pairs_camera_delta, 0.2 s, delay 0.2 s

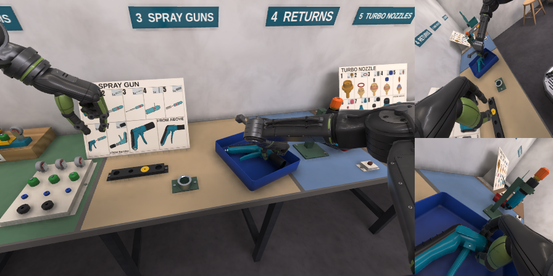R 248 64 714, 11 70 70, 86 -42 28, 31, tips 14 24 124, 23 72 125, 7 69 125, -11 42 56, -22 42 51. L -269 -23 429, -1 80 60, -94 20 -28, 7, tips 15 -31 125, 15 -62 126, 6 -44 74, -10 -40 66, -21 -39 59. Base. Head -11 35. Camera 1285, 0 -81 -58

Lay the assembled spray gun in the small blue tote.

R: position x=+1 y=+2 z=+2 rotation rx=+2.0 ry=-0.8 rz=+1.1 grip=-15 thumb thumb_x=+6 thumb_y=+42 thumb_z=-19 index index_x=-2 index_y=-19 index_z=-6 middle middle_x=-1 middle_y=-22 middle_z=-10 ring ring_x=+0 ring_y=+0 ring_z=+0 little little_x=+0 little_y=+0 little_z=+0 | L: position x=+0 y=+0 z=+0 grip=-1 thumb thumb_x=+0 thumb_y=+0 thumb_z=+0 index index_x=-1 index_y=-1 index_z=+0 middle middle_x=+0 middle_y=+0 middle_z=+0 ring ring_x=+0 ring_y=+0 ring_z=+0 little little_x=+0 little_y=+0 little_z=+0 | base forward=+0 left=+0 turn_left=+0.0
